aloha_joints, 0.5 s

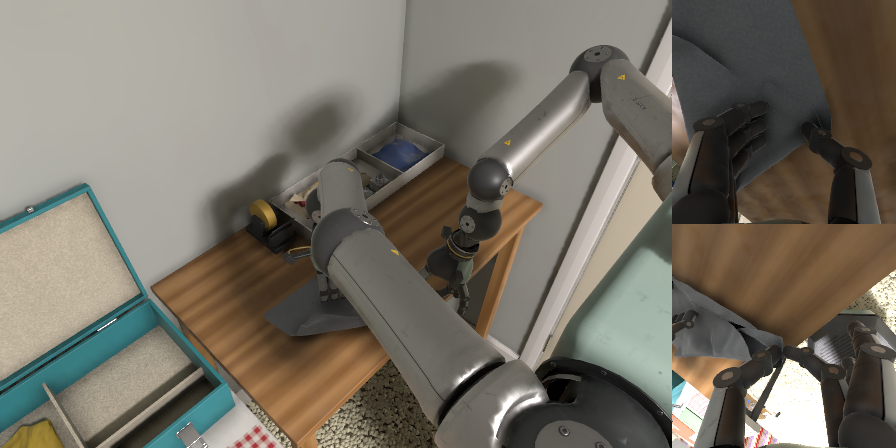R joints 99 41 -121 129 -51 -21 -57, 433 -120 51, 22 22 -95, -66 -68 -31, 0, tips 0 -11 144, 23 78 145, 0 6 144, -23 78 145. L joints 90 -11 -125 43 -68 26 -64, 621 -9 20, -5 3 -100, 84 -53 -6, 39, tips 0 29 145, 23 -27 146, 0 -28 147, -23 -27 146. Torso joints 704. Base. Camera 96 459 886, 53 -49 -69, -70 -71 -3
[1.571, -0.193, -2.180, 0.748, -1.179, 0.459, -1.115, 0.31, 0.000, 0.029, 0.145, 0.023, -0.027, 0.146, 0.000, -0.028, 0.147, -0.023, -0.027, 0.146, 1.725, 0.718, -2.112, 2.243, -0.889, -0.367, -0.988, 0.00, 0.000, -0.011, 0.144, 0.023, 0.078, 0.145, 0.000, 0.006, 0.144, -0.023, 0.078, 0.145, 0.704, 0.000, 0.000, 0.000]

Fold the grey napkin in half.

[1.585, -0.129, -2.131, 0.865, -1.170, 0.389, -1.075, 0.45, 0.000, 0.043, 0.145, 0.023, -0.034, 0.146, 0.000, -0.034, 0.147, -0.023, -0.034, 0.146, 1.725, 0.718, -2.111, 2.243, -0.889, -0.367, -0.988, 0.00, 0.000, -0.003, 0.140, 0.023, 0.077, 0.145, 0.000, -0.004, 0.140, -0.023, 0.078, 0.145, 0.704, 0.000, 0.000, 0.000]
